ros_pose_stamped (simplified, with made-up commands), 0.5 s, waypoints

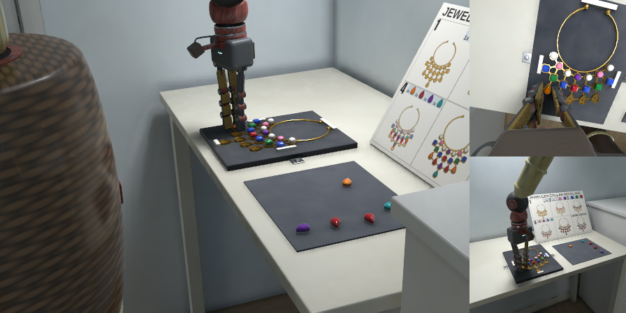R 570 414 816, 1 0 -100, 8 -100 0, 21. Camera 57 -674 1246, 39 83 -39, 89 -44 -6
pose: {position: {x: 0.5696, y: 0.4136, z: 0.8163}, orientation: {x: 0.999, y: 0.040, z: 0.003, w: 0.001}}
gripper: {position: 0.0205}

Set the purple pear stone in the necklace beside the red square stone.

pose: {position: {x: 0.5658, y: 0.3995, z: 0.8397}, orientation: {x: 0.999, y: 0.038, z: 0.004, w: 0.001}}
